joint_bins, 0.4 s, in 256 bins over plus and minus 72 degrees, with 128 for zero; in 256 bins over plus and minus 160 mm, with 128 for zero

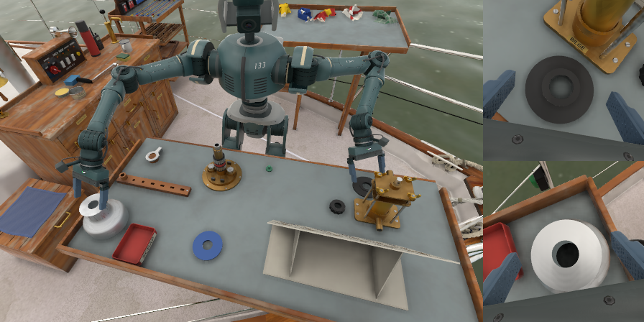R joints 100 44 -111 59 -94 51 30, 695 -402 1036, 56 -11 -82, -17 -98 1, 108. L joints 95 122 -117 131 -142 49 59, 305 529 946, 55 33 -77, 50 -87 -1, 110. Torso joints 436. Base. Camera 997 249 1724, -63 -21 -75, -26 96 -5

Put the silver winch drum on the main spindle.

124 127 128 126 127 124 129 251 128 128 128 128 128 128 128 255 128 128 128 128
